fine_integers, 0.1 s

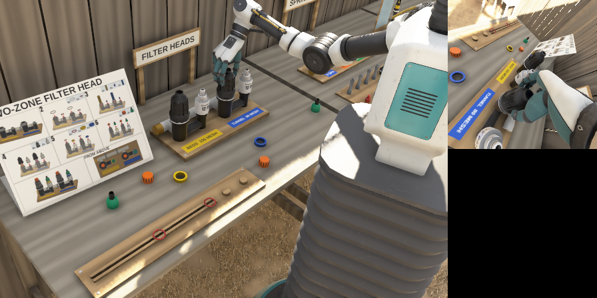R 569 -303 175, 0 0 -100, 25 97 0, 57, tips 15 11 125, 24 83 126, 7 82 125, -10 40 66, -22 39 60. Base. Camera 28 920 987, 30 -70 -65, -89 -45 6
56910,-30347,17510,3929,31135,-2,5670,1515,1081,12464,2426,8271,12555,651,8231,12540,-1004,4000,6632,-2164,3894,5987,0,0,0

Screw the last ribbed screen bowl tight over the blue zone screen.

56914,-30336,17601,916,31375,4,5658,1513,1110,12463,2427,8299,12556,672,8178,12539,-1005,4001,6584,-2144,3883,5989,6,20,1
